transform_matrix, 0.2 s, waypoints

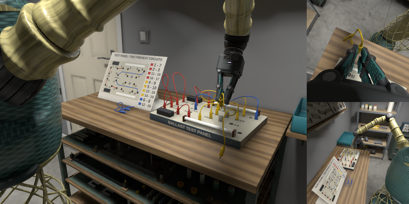R 663 -319 193, -46 -21 -86, -43 90 1, 11. Base. Camera 54 -824 441, 51 79 -33, 84 -55 -2
matrix: -0.778 -0.431 -0.458 0.663 -0.375 0.902 -0.212 -0.319 0.504 0.007 -0.864 0.193; gripper: 0.011
base: 0.000 0.000 0.000

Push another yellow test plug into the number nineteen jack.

matrix: -0.773 0.112 -0.624 0.734 0.085 0.994 0.073 -0.298 0.628 0.004 -0.778 0.177; gripper: 0.000
